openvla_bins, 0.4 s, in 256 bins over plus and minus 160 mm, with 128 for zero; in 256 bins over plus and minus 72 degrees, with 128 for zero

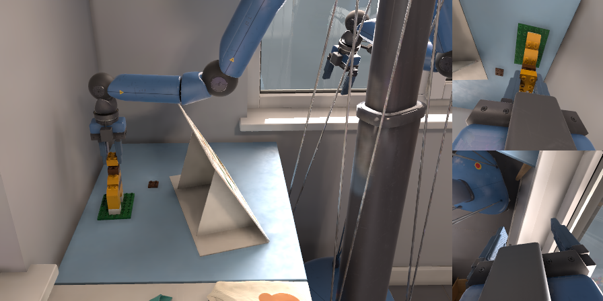R 375 -231 1665, -16 78 61, -45 -61 65, 94. L -331 24 1420, 1 88 47, -100 5 -6, 31. Base. Camera 1570, -1 -88 -47

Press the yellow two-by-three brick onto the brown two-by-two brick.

128 128 128 128 128 128 255 127 133 131 128 129 128 57 128 128 128
